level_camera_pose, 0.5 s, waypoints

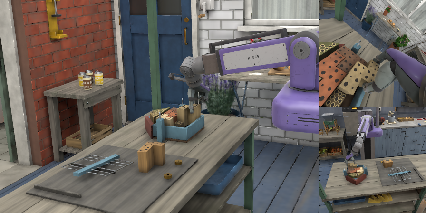R 127 568 1919, -6 100 0, 44 3 90, 62, tips 15 7 123, 23 85 123, 6 83 123, -8 29 64, -17 31 56. Base. Camera 674, -1 28 96, 100 5 0
R532642730494600500544503590062t500500500i500500500m500500500r500500500l500500500 B500500500

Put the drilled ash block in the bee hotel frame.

R532649730494600499544503590047t502530494i499490500m500486498r500500499l501499501
